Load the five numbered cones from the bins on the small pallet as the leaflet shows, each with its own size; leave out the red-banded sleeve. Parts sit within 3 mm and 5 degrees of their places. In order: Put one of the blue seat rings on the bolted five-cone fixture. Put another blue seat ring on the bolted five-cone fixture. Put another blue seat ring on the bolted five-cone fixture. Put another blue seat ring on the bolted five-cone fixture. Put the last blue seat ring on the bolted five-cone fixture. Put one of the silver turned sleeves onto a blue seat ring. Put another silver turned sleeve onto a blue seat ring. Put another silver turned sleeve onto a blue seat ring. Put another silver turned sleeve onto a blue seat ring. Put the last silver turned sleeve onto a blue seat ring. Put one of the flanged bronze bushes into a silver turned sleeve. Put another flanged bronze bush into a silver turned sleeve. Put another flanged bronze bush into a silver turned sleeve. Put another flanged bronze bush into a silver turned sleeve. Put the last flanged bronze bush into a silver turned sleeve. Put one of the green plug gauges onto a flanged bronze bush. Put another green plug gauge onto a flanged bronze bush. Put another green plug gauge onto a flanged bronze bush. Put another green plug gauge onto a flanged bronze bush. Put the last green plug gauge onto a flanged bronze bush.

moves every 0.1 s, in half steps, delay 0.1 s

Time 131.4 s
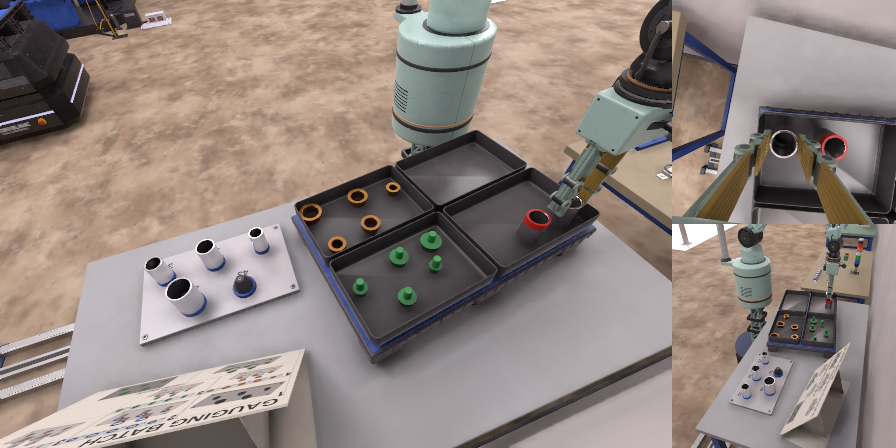C550 R617629368500600500409500459050e609434409

R500500500500500500490
R500500500500500500490
hold
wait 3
R500490500
R500476500
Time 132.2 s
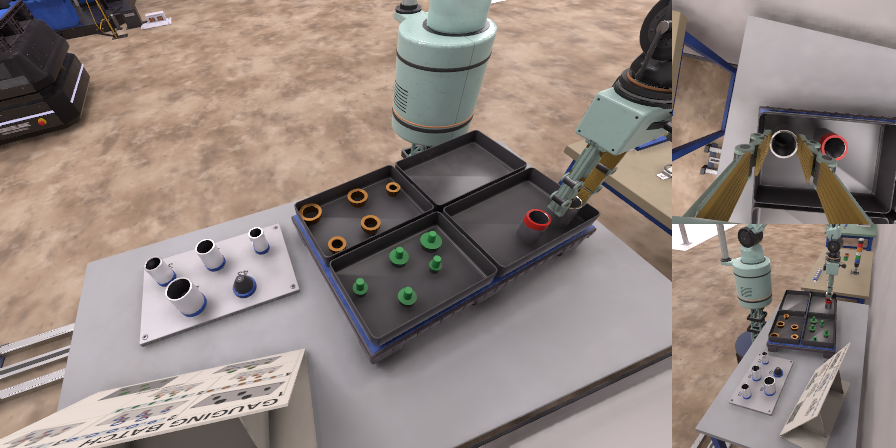C550 R617629368500600500409500459050e608434409

R500452500
R498432499
R489416500
R475414497
R449428493
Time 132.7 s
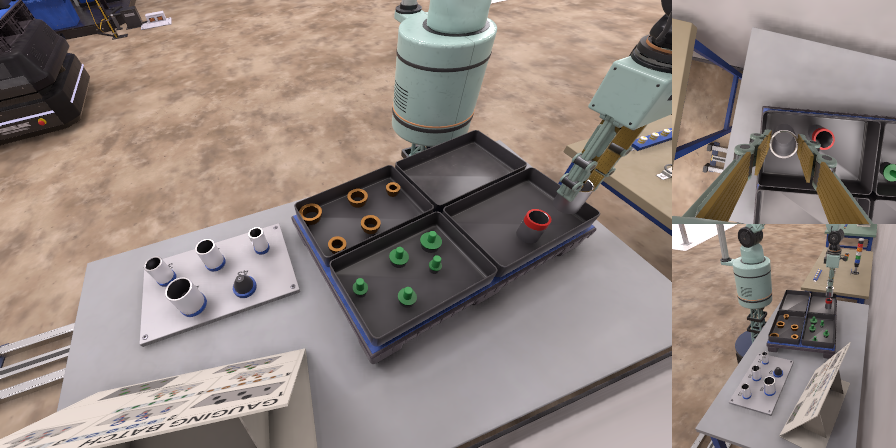C550 R616613368500600499409500459050e604421422

R424446487
R405468484502502501500
R396484484
R395496484
R393502483500502504500
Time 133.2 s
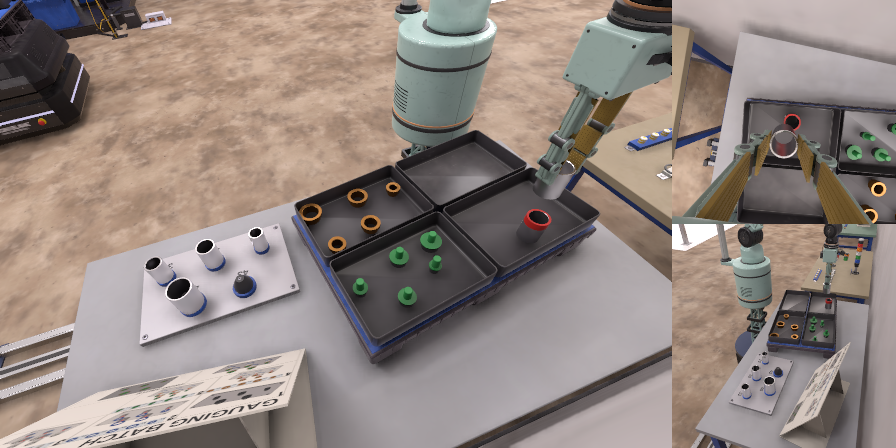C550 R593602364502600500409502460050e587417426

R393508481
R393510483500502504500
R393510483
R393510483499502504500
R393510483
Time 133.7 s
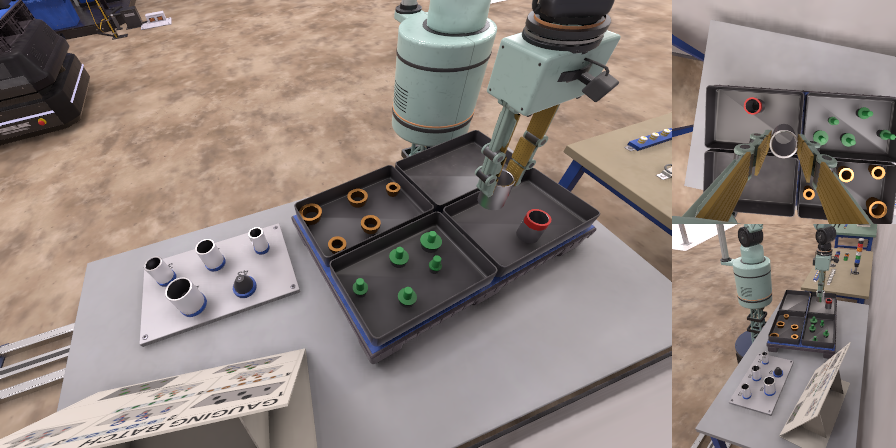C550 R564604360502600501408502461050e569421423

R393508483
R393510483
R393512483498502506500
R393510483
R393510483500502504500
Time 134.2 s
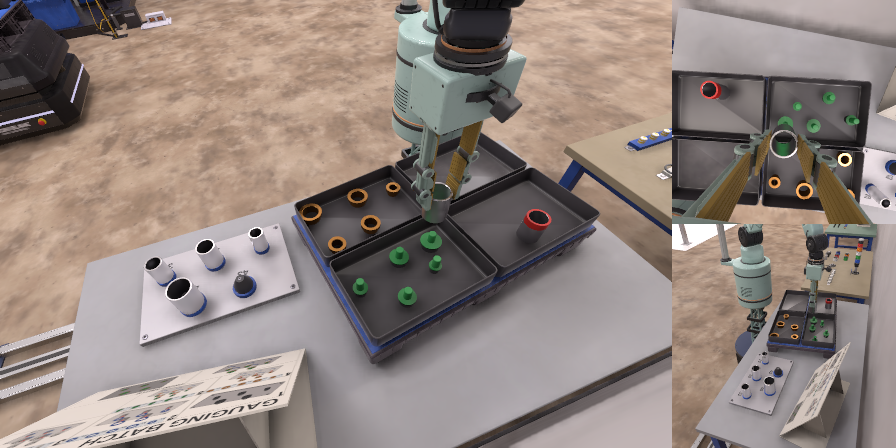C550 R535606355502600500408502462050e552426420

R393510483500502504500
R393512481
R393510483499502504500
R393510483
R393510483499502504500
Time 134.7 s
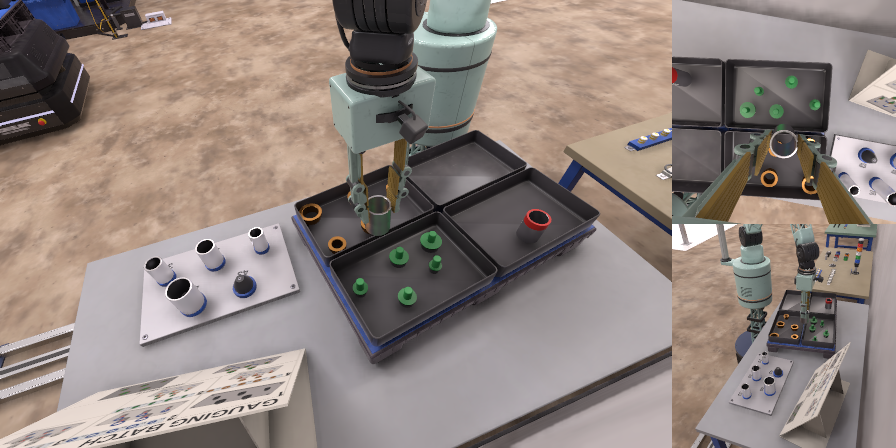C550 R506608351502600501407502463050e534434418

R393510483
R393512483
R393512483
R393512481499502504500
R393512481
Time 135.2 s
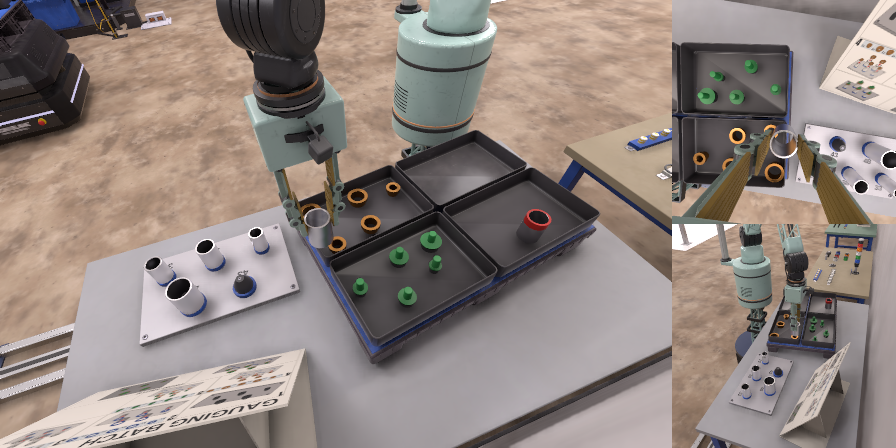C550 R477611346502600501407502464050e518444417

R395514484
R395516484498502506500
R395526482
R400536481
R412550484497502503500
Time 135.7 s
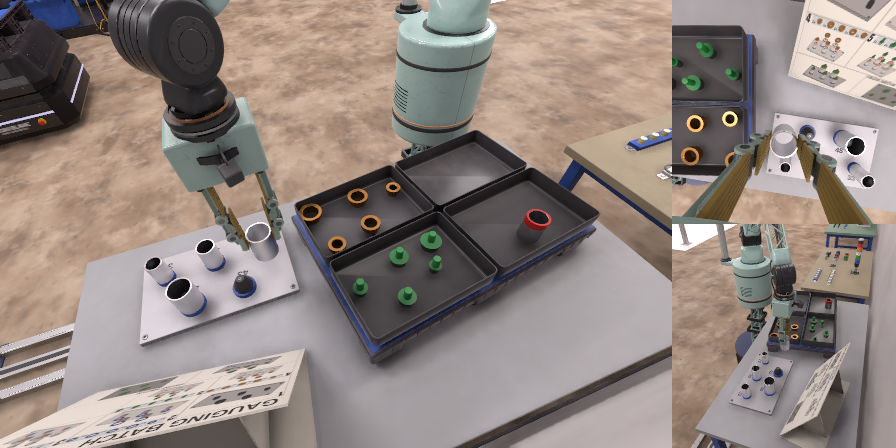C550 R449615342502600501406502465050e501460414

R429558489
R454560492
R474554494
R488540497498502506500
R497526501
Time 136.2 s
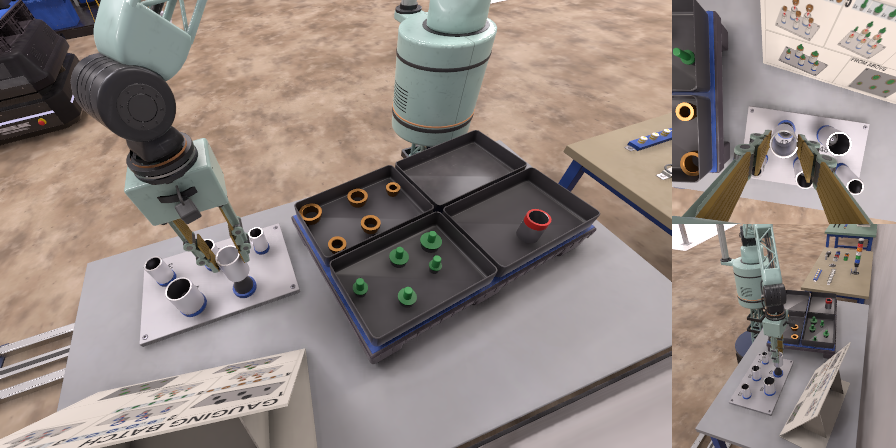C550 R434630339501600500406501466050e493473411

R502512501
hold
hold
hold
hold
R500506500
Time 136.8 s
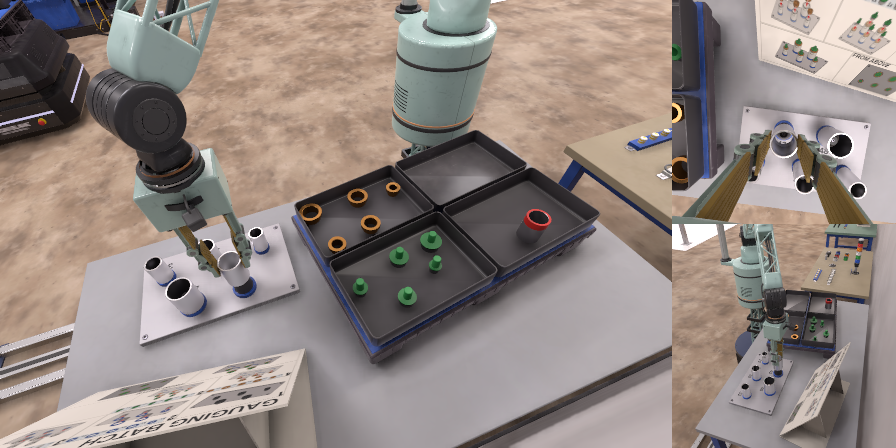C550 R434632340500600500406500467050e493474411

R500514500
R498526499
R498534499
R500534500
R502530501
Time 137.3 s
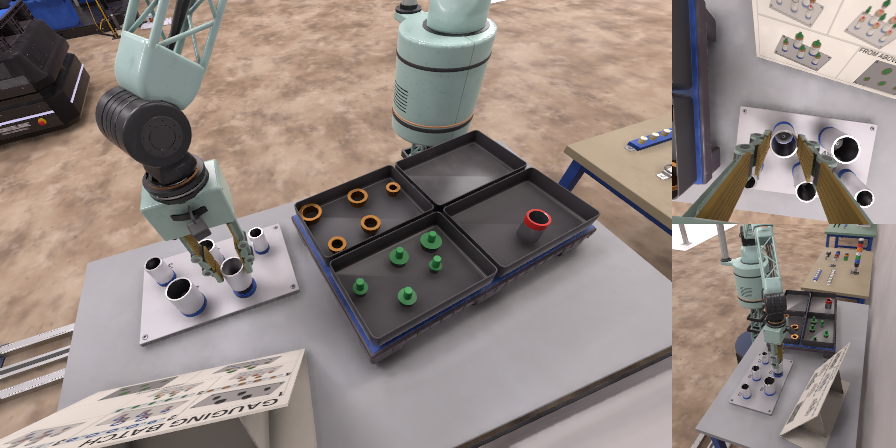C550 R434639339500600500406500467050e491479409

R500520500
R500512500
R500504500
hold
hold
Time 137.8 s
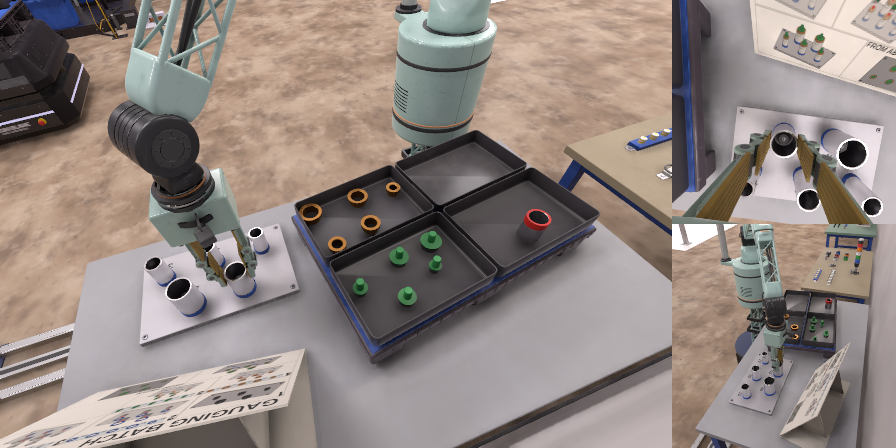C550 R434642340500600500406500467050e491480408

R500502500500500500515
R500502500500500500513
hold
R500502500
hold
hold
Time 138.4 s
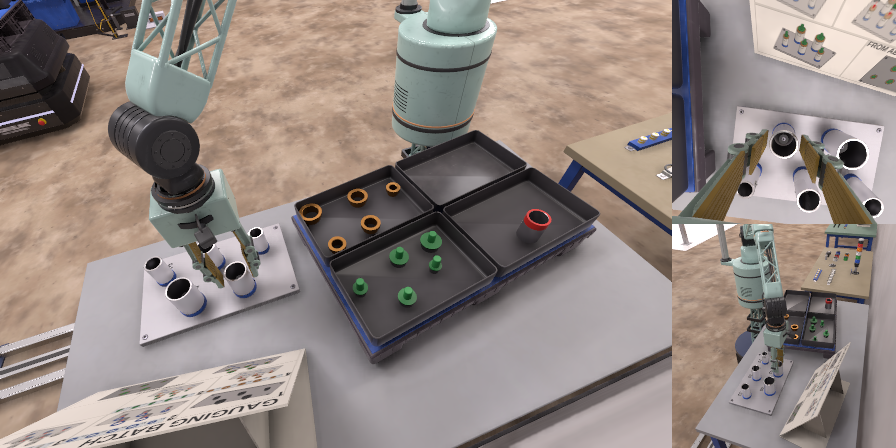C550 R434643339500600500406500467063e491480408

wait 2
R500490500
R500476500
R502450501
R506432500500500500484
R525424508501506498500
R546428514503512499500
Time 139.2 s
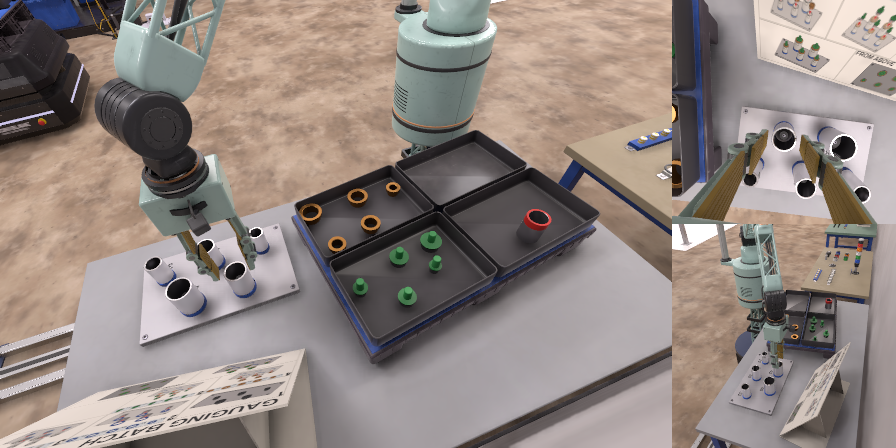C550 R435631340499600499405499467058e495470412

R572444520503518499500
R592464524503522499500
R600484529503524499500
R604496531503524497500
R606504532501524496500
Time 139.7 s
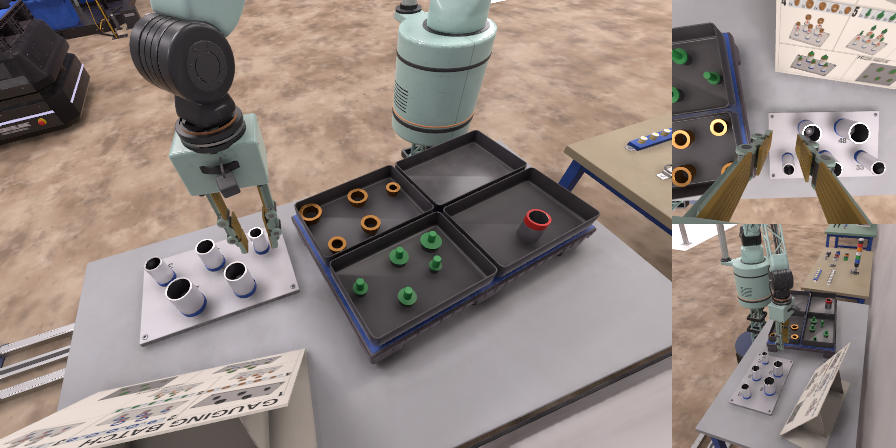C550 R458620346499600499401498486047e509451416

R605510529501524496500
R598514529503524497500
R591518526503524497500
R574520521503522497500
R555520518501518496500
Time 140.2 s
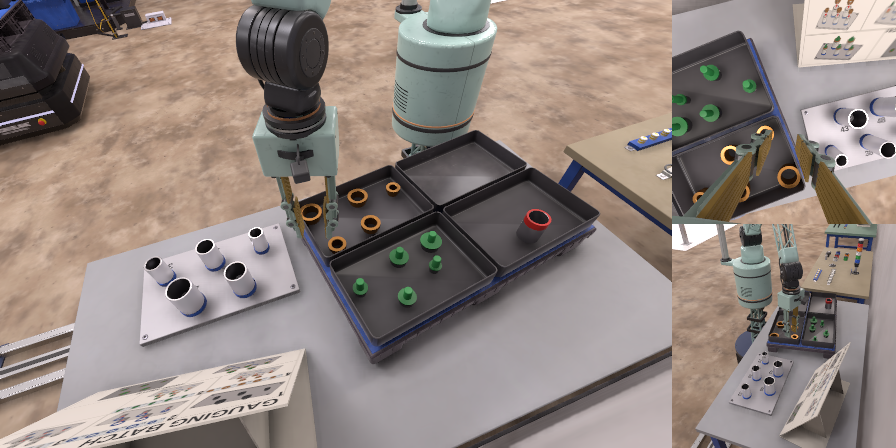C550 R484623354498600499400498509047e522444415

R532522511502514494500
R517518505501508496500
R506510500
hold
R498498499501500498500
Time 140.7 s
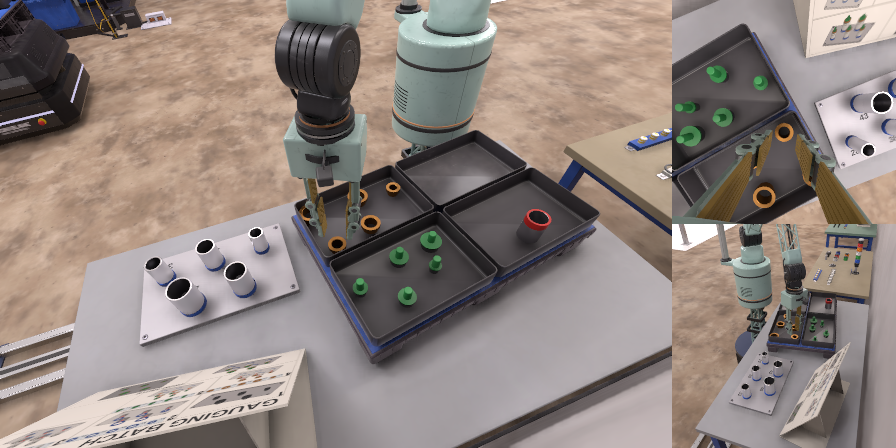C550 R491627356499600500402499518047e523445413

hold
hold
hold
R500510500
R499522502
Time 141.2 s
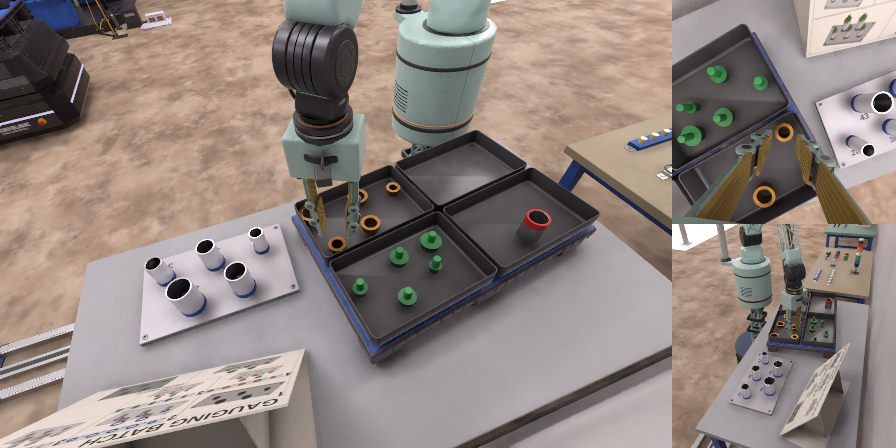C550 R490628355500600500402500518047e523445413

R500534500
R502540501
R502534501
R500520500
R500506500
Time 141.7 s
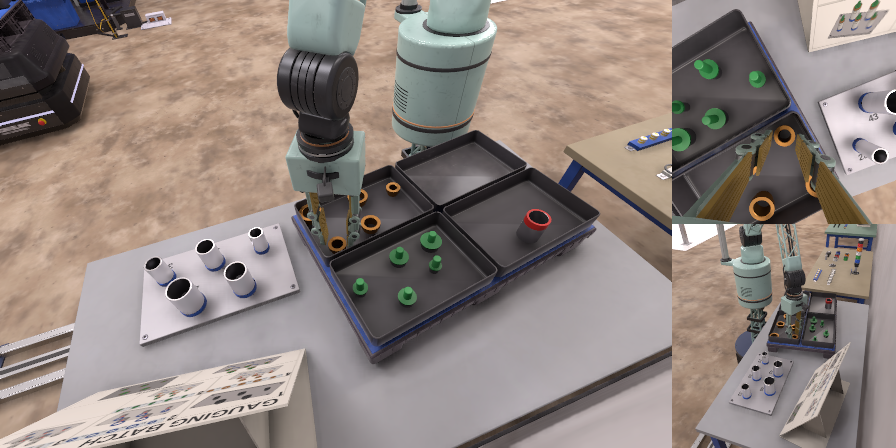C550 R491636356500600500402500518047e521451409

hold
R500502500
R500500500500500500460
R500500500500500500460
R500500500500500500460
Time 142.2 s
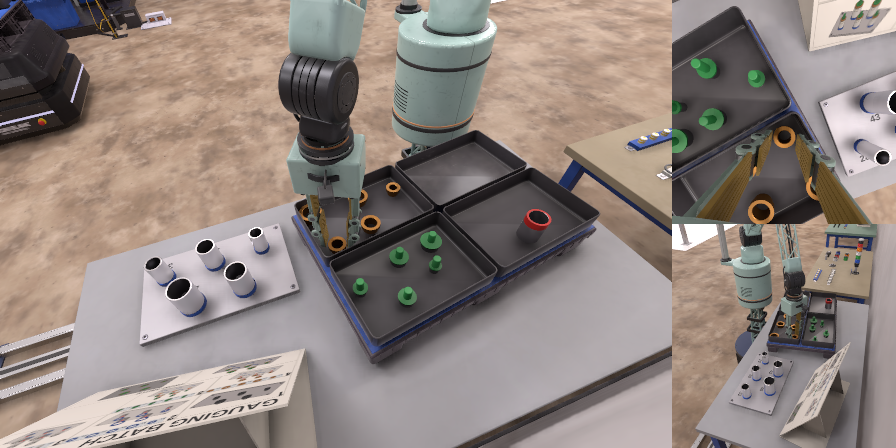C550 R491636356500600500402500518046e520451409

R500500500500500500460
R500500500500500500490
R500500500500500500490
R500500500500500500490
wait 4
R500490500
R500476500
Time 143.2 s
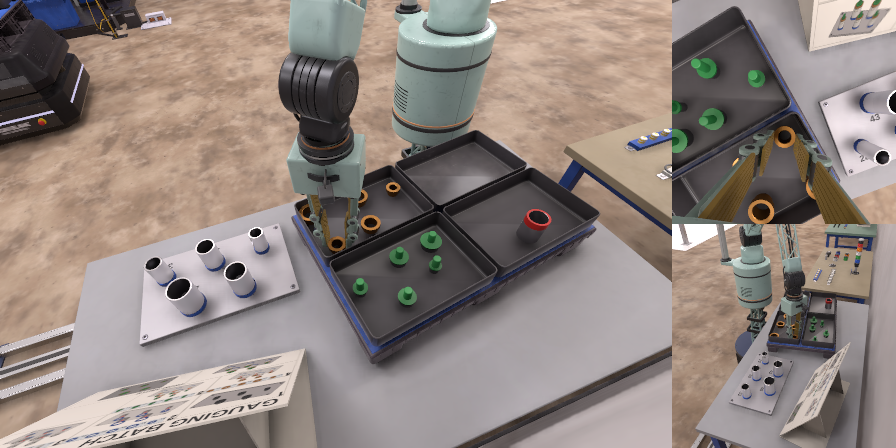C550 R491636356500600500402500518039e521451409

R500452500
R498434499
R491420501500498500500
R477418497501494498500
R451432498503490499500
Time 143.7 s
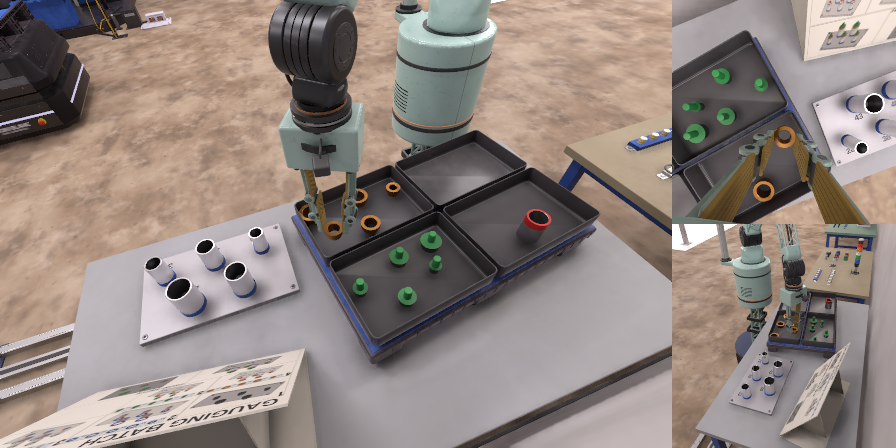C550 R488618355500600499401500516039e524439418

R424452495503488499500
R404478492501488498500
R395494492500488500500
R395510494499488502500
R393514494499488504500
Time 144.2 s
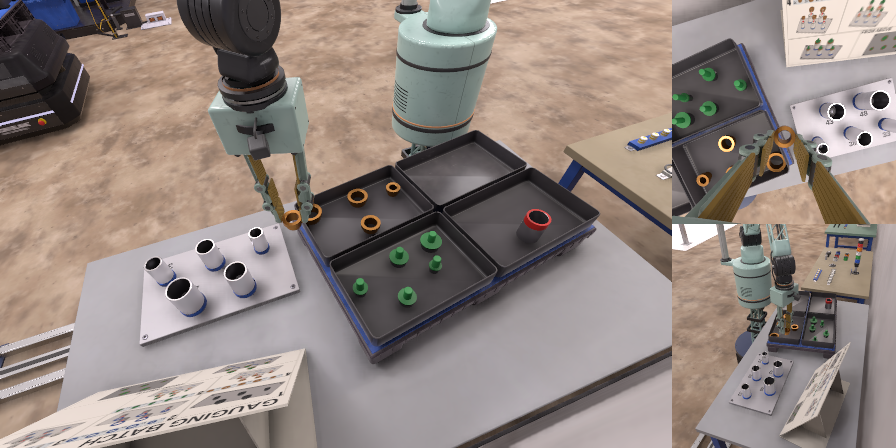C550 R464612354502600501400502504039e511444421

R393520494498486506500
R395522494499486504500
R395522494499488504500
R395522494498488506500
R395522494496488505500
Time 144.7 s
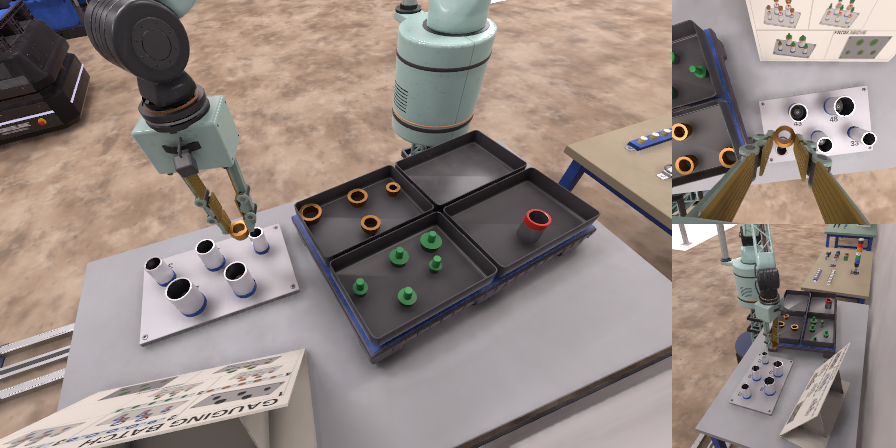C550 R435617353502600501400502492039e495459421

R395522494496488505500
R395522494499488504500
R393524492499488504500
R395526492499486504500
R397528493496486505500
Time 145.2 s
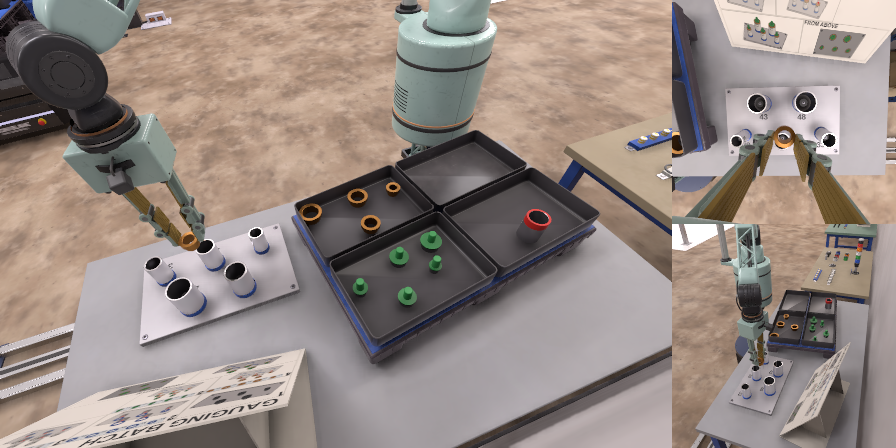C550 R407622351502600502402503479039e478479421

R402528493496488505500
R410528494498488506500
R429530495499488504500
R448530496499490504500
R467526497498494506500
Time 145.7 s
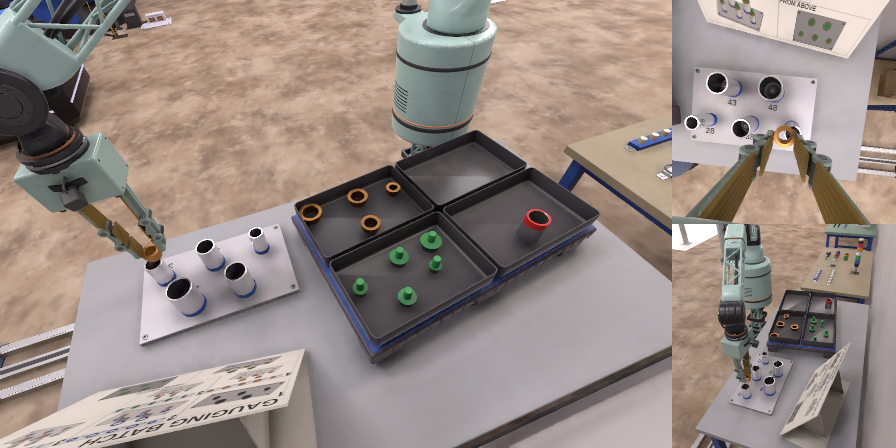C550 R385630350502600501405502468039e467502421

R484518498498496506500
R496510499499498504500
hold
hold
hold
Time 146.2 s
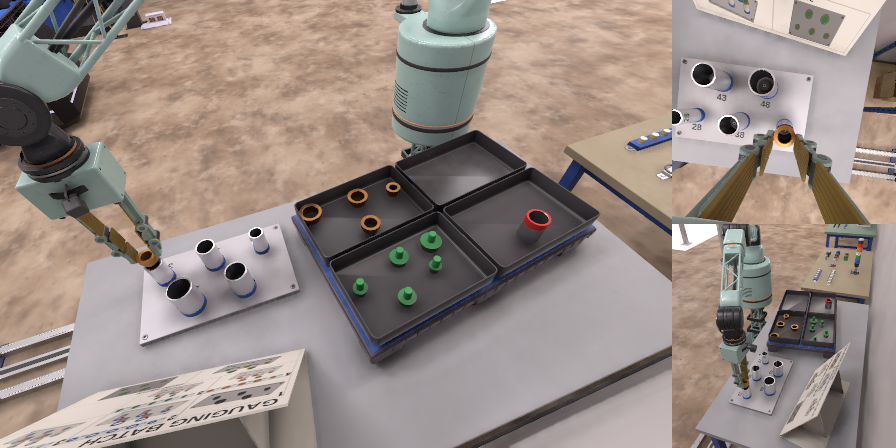C550 R383632350500600500406500467039e466503421

hold
hold
R498506499
R498512499
R498520499
R500520500
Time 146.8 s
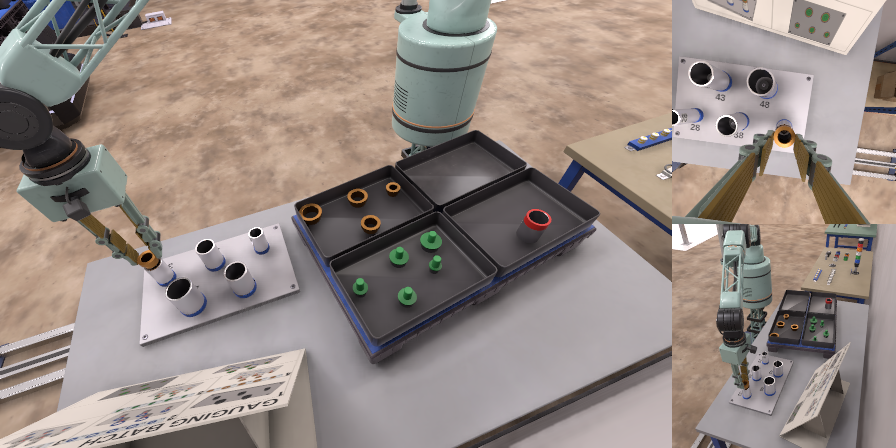C550 R383635350500600500406500467039e466505420

R500520500
R502516501
R500510500
hold
hold
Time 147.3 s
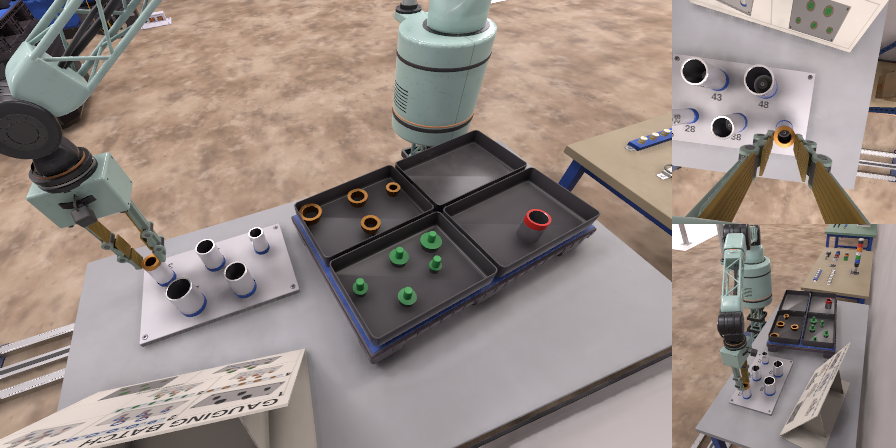C550 R383638350500600500406500467039e465507420

R500504500500500500515
R500504500500500500513
hold
hold
hold
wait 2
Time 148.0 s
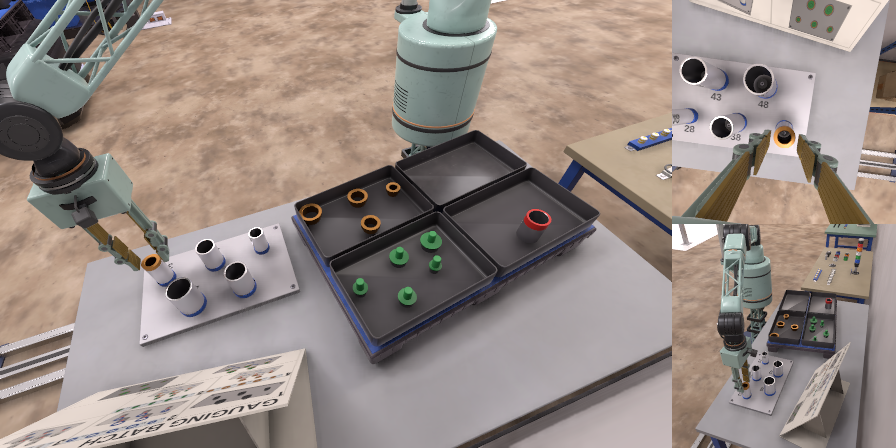C550 R383638350500600500406500467053e465507420

hold
R500488500
R503474499500500500505
R508456501
R523448503
R551448507
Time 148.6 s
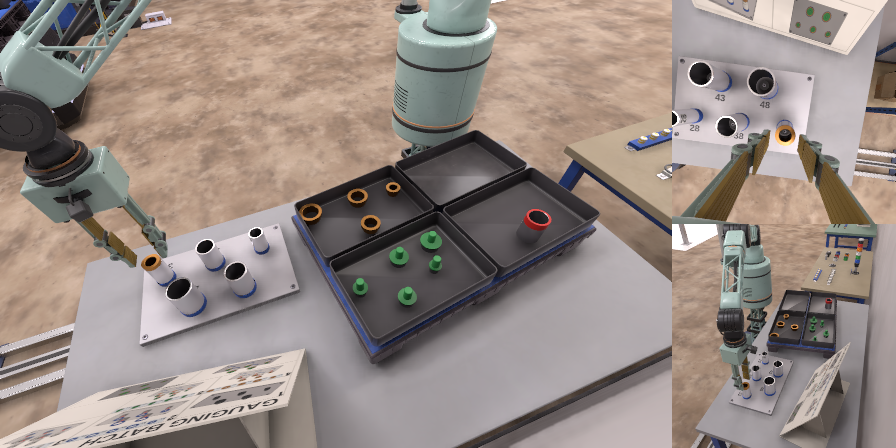C550 R384632350500600500406500467058e467499421

R581458513
R599470516
R607480517
R611490514
R610496516
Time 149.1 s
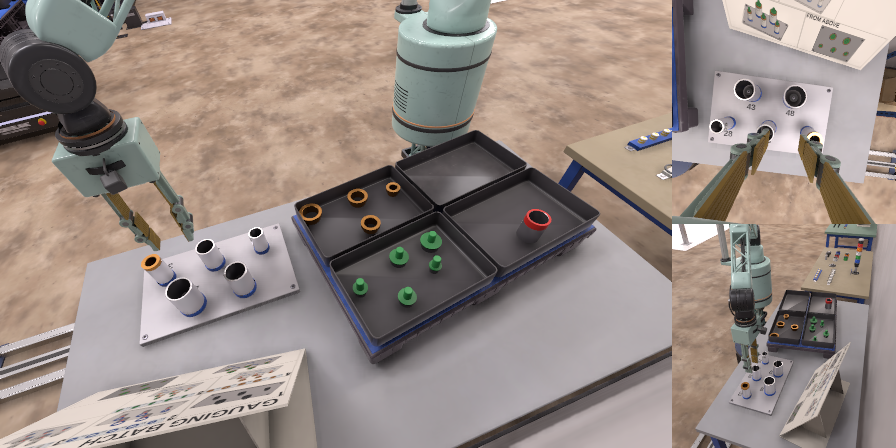C550 R408623353498600499406498467058e482471422

R610498516
R610498516
R610498516
R610498516
R610500516
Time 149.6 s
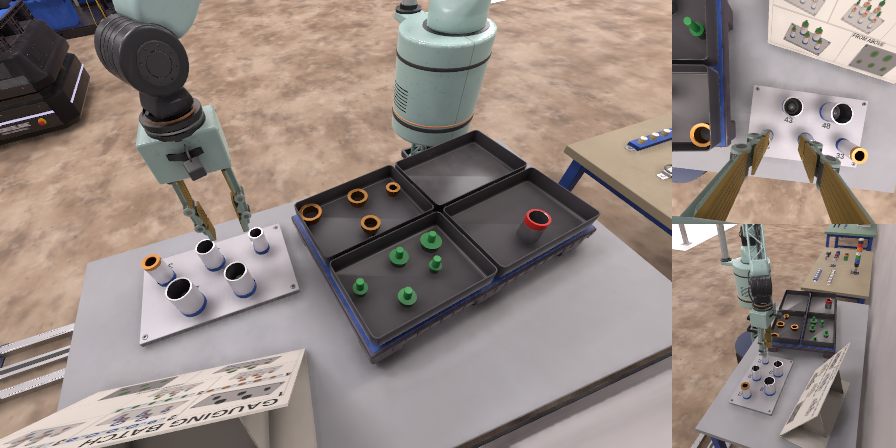C550 R441623358498600499406498467058e498455422

R610500516
R610498516
R610498516
R608500515
R608500515
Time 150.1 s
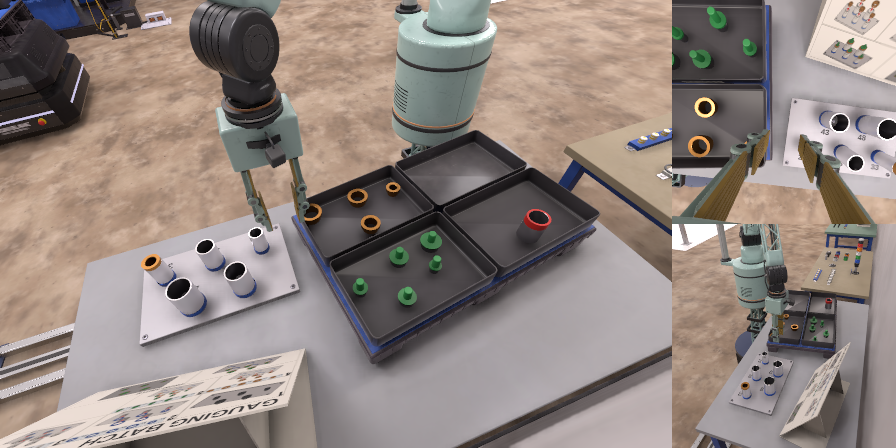C550 R469622362498600499406498467058e513443421

R610500516
R610502516
R604506516
R596508513
R580512510
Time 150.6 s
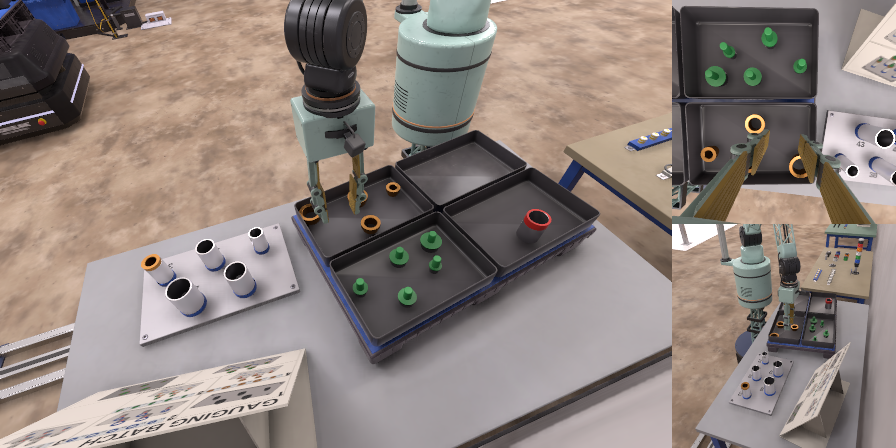C550 R498623366498600500406498467058e529436418

R562516507
R536518506
R518516503
R506510500
hold
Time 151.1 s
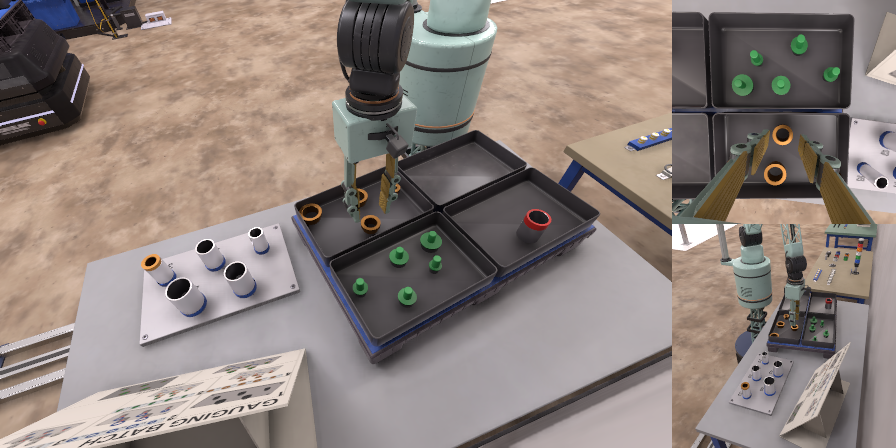C550 R510627368499600500406499467058e533437415

hold
hold
hold
R500510500
R497522501
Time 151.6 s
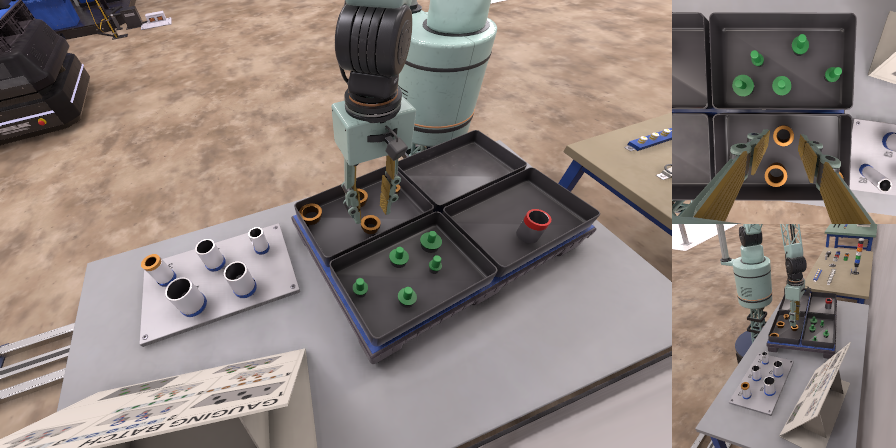C550 R510628368500600500406500467058e533438415

R498534499
R500538500
R502534501
R500522500
hold
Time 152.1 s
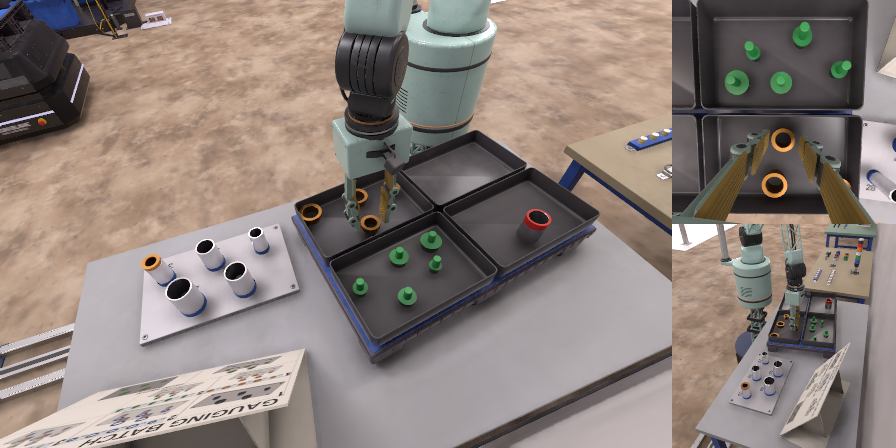C550 R510636368500600501406500467058e530444410

R500502500
hold
R500500500500500500460
R500500500500500500460
R500500500500500500460
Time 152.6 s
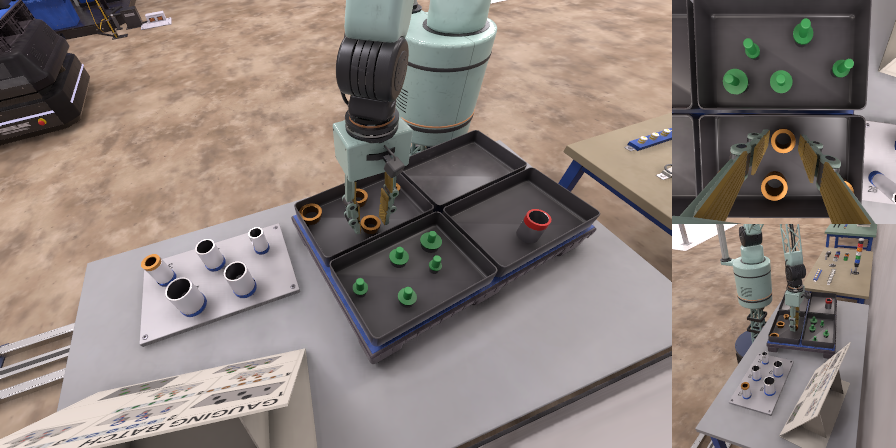C550 R510636368500600500406500467056e530444410

R500500500500500500460
R500500500500500500460
R500500500500500500490
R500500500500500500490
R500500500500500500490
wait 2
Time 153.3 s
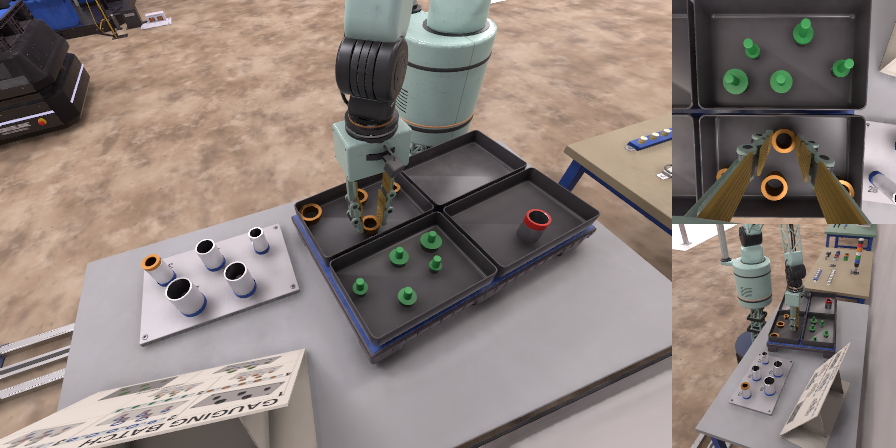C550 R510636368500600500406500467045e530444410

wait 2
R500490500
R500476500
R500452500
R498432499
R490416498
R475416497
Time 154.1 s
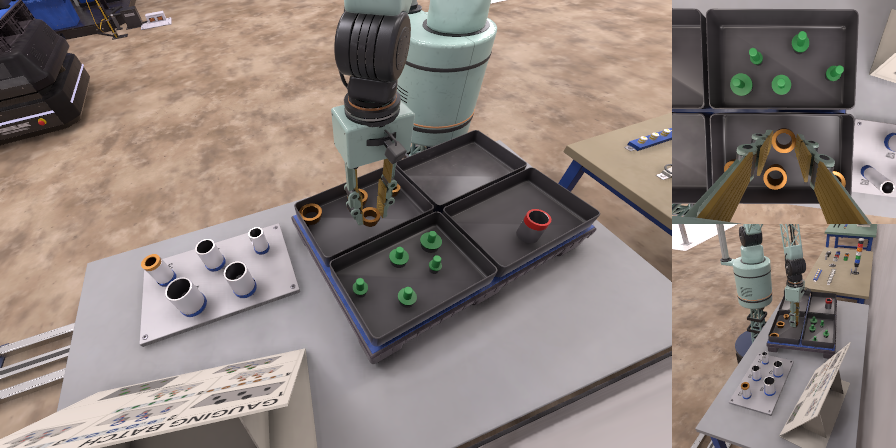C550 R509624368500600500406500467045e534434419

R448434494
R421456492
R401480488
R395496488
R393510487
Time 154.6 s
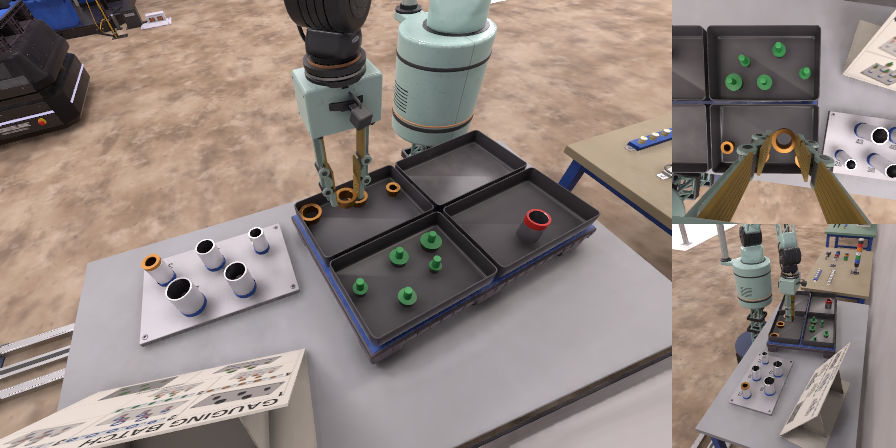C550 R491611366502600501406502467045e524433425

R394518490
R392522489
R392522489
R392522489
R394522490
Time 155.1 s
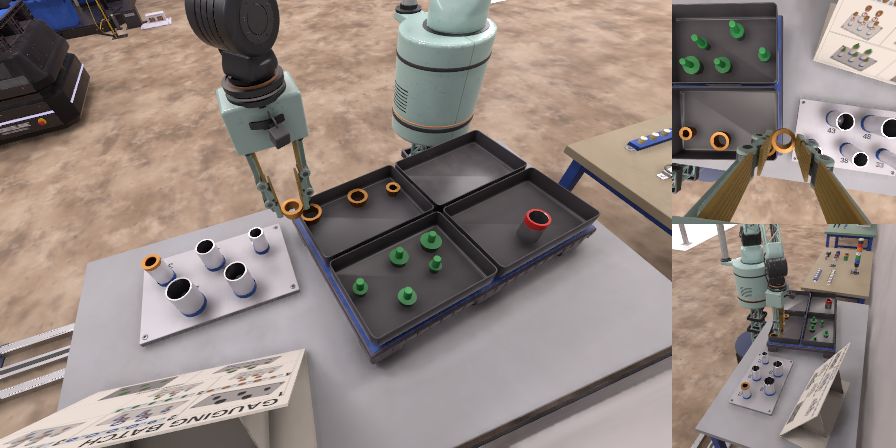C550 R462616363502600501406503467045e507445424

R394524490
R395524488
R393526487
R393528487
R400528490
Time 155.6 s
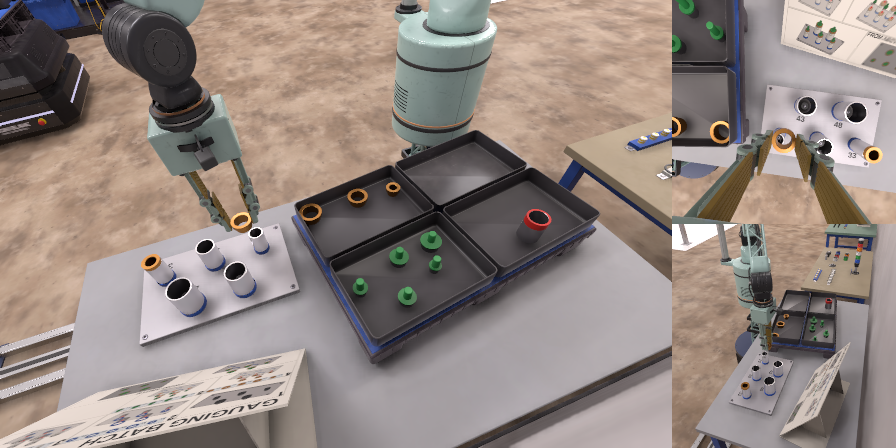C550 R433622360502600502406503467045e490461423

R409530491
R428530493
R447528494
R467524496
R484518496
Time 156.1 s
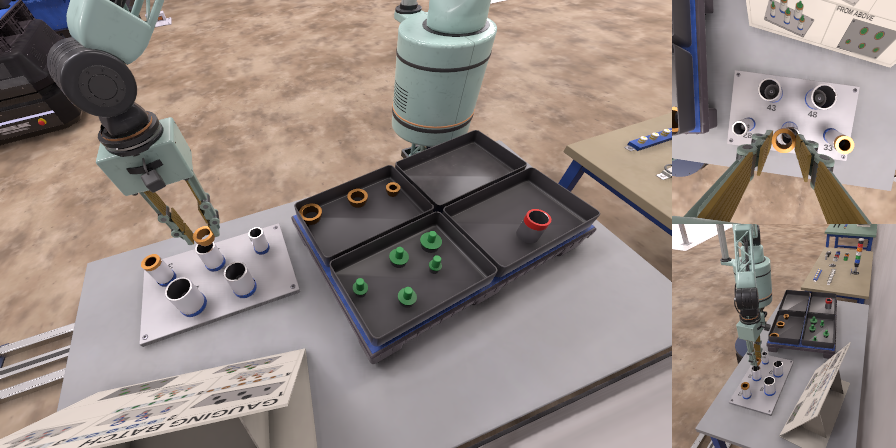C550 R413629358502600501406502467045e480475423

R494510498
hold
hold
hold
hold
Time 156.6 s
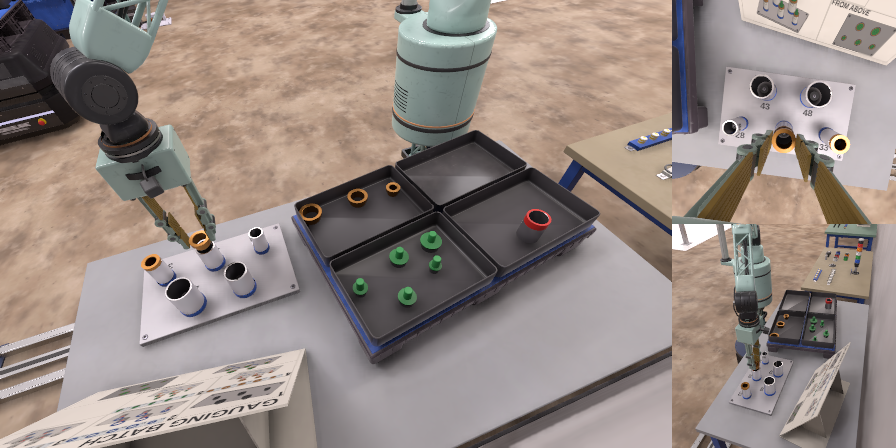C550 R412631358500600500406500467045e480475422

R501506498
R501514498
R500520500
R500520500
R500520500497500501500
R500518500
